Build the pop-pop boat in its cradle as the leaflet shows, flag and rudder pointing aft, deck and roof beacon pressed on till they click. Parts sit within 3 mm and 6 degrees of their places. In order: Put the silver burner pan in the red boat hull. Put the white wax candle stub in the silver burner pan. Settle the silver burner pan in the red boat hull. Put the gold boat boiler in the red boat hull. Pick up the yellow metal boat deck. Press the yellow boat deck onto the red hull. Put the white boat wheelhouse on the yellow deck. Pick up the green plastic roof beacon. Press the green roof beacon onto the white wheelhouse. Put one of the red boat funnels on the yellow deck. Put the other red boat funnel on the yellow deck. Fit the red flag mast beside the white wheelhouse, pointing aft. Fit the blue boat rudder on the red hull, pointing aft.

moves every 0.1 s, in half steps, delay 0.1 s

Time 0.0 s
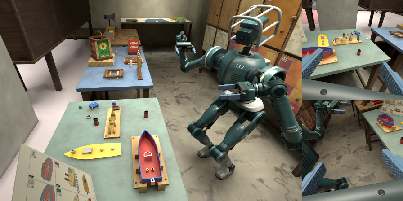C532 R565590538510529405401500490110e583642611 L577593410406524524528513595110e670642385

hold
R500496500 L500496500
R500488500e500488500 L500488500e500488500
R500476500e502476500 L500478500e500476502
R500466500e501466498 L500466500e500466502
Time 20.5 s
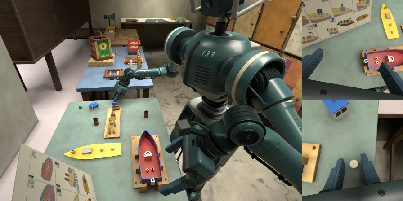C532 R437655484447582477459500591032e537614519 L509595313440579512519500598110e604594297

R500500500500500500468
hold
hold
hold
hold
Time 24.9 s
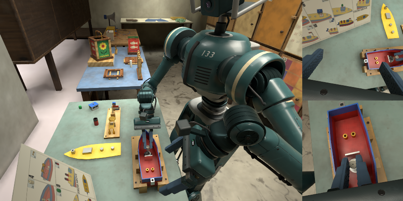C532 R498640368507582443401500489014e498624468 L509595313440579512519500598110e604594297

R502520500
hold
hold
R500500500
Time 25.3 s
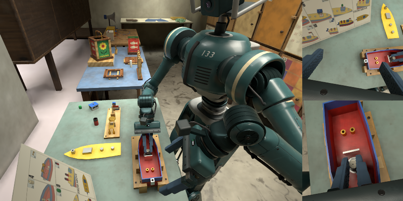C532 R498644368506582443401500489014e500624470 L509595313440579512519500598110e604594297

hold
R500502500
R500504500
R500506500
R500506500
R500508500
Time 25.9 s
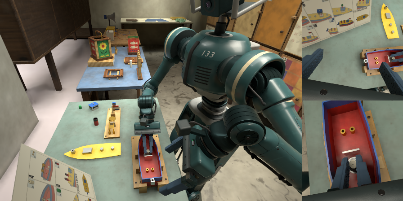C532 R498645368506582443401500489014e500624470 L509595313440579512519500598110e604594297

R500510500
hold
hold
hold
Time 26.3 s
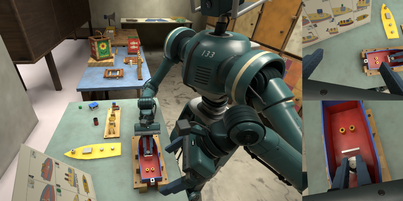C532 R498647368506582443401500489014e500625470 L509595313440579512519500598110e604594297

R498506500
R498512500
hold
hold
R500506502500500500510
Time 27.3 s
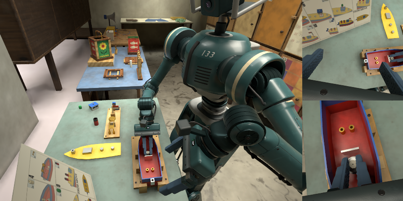C532 R498648368506581442401500489014e501625471 L509595313440579512519500598110e604594297

hold
hold
R502504500
R502486500
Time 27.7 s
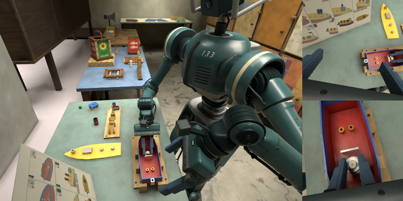C532 R498648368506581442401500489022e501625471 L509595313440579512519500598110e604594297

R502466500
R500454500
R500458500
R500474500
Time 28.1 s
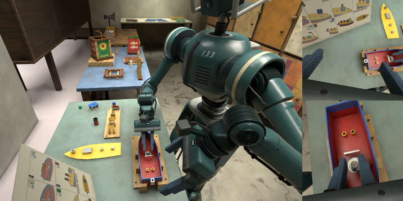C532 R498641368506582443401500489022e499624469 L509595313440579512519500598110e604594297

hold
hold
hold
R483480514502500501527e492496502
R462462532
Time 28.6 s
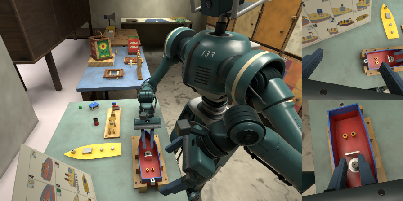C532 R498638368506582443401500489022e497623468 L509595313440579512519500598110e604594297

R443462547504500499500
R432476558504500499500
R429488562504500499500
R425494565504500501500
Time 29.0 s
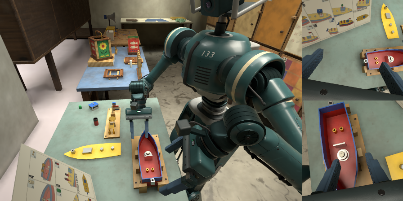C532 R487631378506583445401500489049e492619475 L509595313440579512519500598110e604594297

R425498565504498501500e486476555
R425500565e492478551
R427504565504500499500e493476549
R426508567e492476545
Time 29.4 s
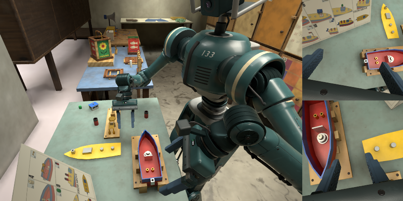C532 R470630392506584447401500488049e488614487 L509595313440579512519500598110e604594297

R427518565504500501500
R432528560504500501500
R447534546504500501500
R465538533
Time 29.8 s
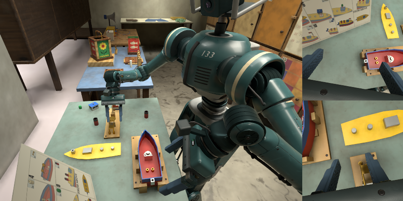C532 R455634406506586449401500488049e487609496 L509595313440579512519500598110e604594297

R483526516
hold
hold
hold
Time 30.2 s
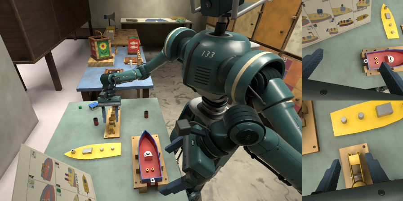C532 R450639411506587450401500488049e488608498 L509595313440579512519500598110e604594297

R501518494502500500494
R501534487
R502536489
R501532496
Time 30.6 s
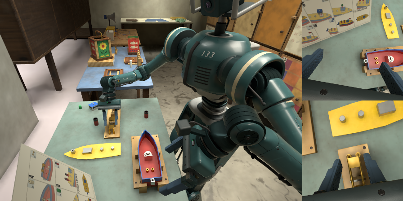C532 R450644409506587451401500488043e488609497 L509595313440579512519500598110e604594297

R500526500
R500518500
R500512500
R500508500
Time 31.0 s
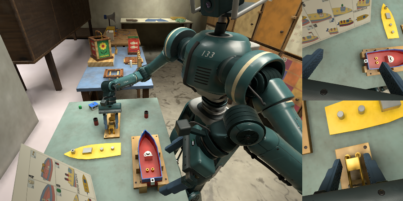C532 R450649409506587451401500488043e490611496 L509595313440579512519500598110e604594297

hold
hold
R500500500500500500460
R500500500500500500460
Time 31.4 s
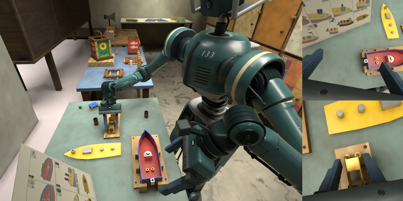C532 R450650409506587451401500488043e490611496 L509595313440579512519500598110e604594297

R500500500500500500460
R500500500500500500468
hold
hold
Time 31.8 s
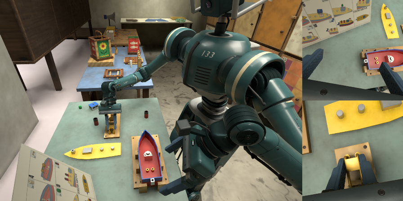C532 R450650409506587451401500488026e490611496 L509595313440579512519500598110e604594297

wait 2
R502478500
R503456497
R515438484e487492489
R525430469e484496477
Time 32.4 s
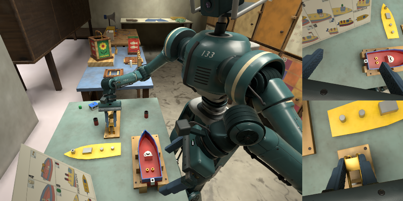C532 R451643408506587451401500488026e489610497 L509595313440579512519500598110e604594297

R542442451e486502466
R555458437e489510453
R563472429
R565484427
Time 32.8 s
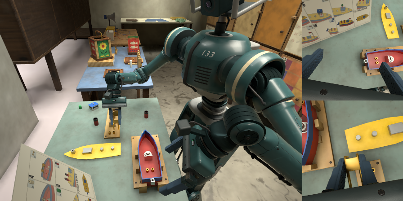C532 R461632397506587451401500488026e486610489 L509595313440579512519500598110e604594297

R564492425498500500500
R566494424
R569496426
R567498426
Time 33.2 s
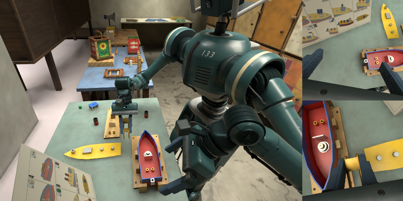C532 R475630380506587450401500488026e486614476 L509595313440579512519500598110e604594297

R567502426e520516427
R567506426
R567514426
R560522432499500502500
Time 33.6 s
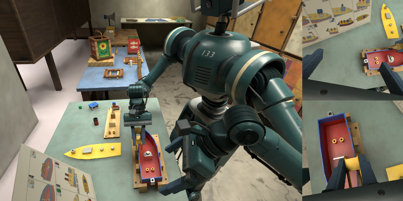C532 R490631364507587451401501488026e489617459 L509595313440579512519500598110e604594297

R548530445
R536534462
R518522481
R505508495
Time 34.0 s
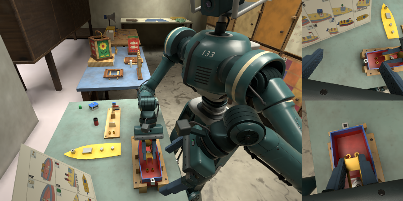C532 R500638353506587450401500488026e494618449 L509595313440579512519500598110e604594297

hold
hold
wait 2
R500508500501500498500
R501516498505500497500
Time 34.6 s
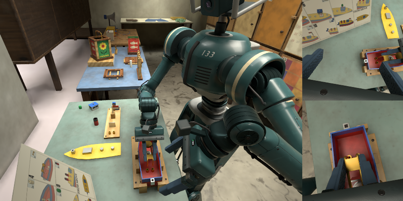C532 R500638352506587450401500488026e495619449 L509595313440579512519500598110e604594297

R501520498
R502518500
R500512500
hold
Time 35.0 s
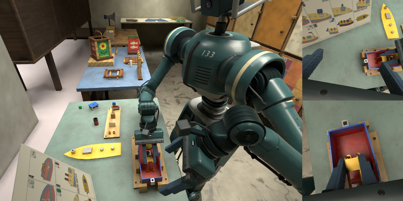C532 R500642352507588452401502488026e495619449 L509595313440579512519500598110e604594297

hold
hold
R500502500
R500506500e508506500
R500510500
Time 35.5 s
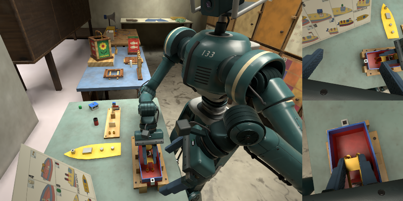C532 R500643352507587452401502488026e495619449 L509595313440579512519500598110e604594297

R500512500
hold
hold
R500500500
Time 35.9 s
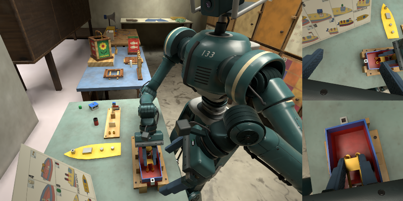C532 R500645352507588452401502488026e497620449 L509595313440579512519500598110e604594297

hold
R500502500
R500508500
R500514500
R500512500
hold
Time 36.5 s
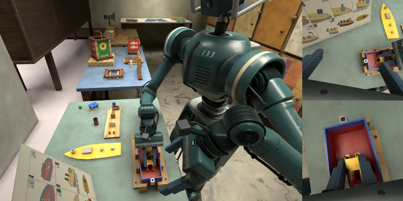C532 R500646352507588452401502488026e497621450 L509595313440579512519500598110e604594297

hold
R500500500500500500510
R500500500500500500507
hold
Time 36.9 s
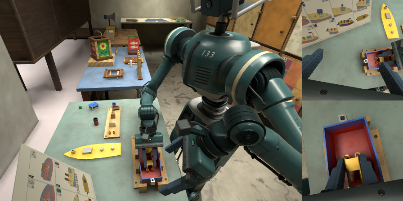C532 R500647352507587452401502488033e497621450 L509595313440579512519500598110e604594297

R500500500
R500498500
R500484500
R500468500
R500462500
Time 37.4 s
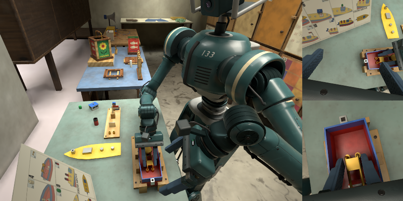C532 R500645352507587452401502488033e497620450 L509595313440579512519500598110e604594297

R500468500
R500480500
hold
hold
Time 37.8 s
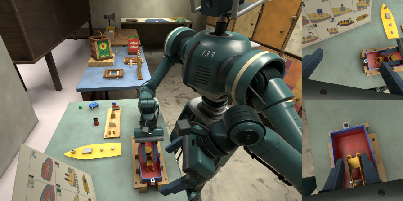C532 R500639352507587452401502488033e495619448 L509595313440579512519500598110e604594297

hold
R484488527500506500500 L485494532500498500460
R468472557498512499500 L470488565500496500460
R458464574496516499500e491506564 L455490579500494498460e419492478
R456462581496518501500e492506570 L442494582500492498460e385514493
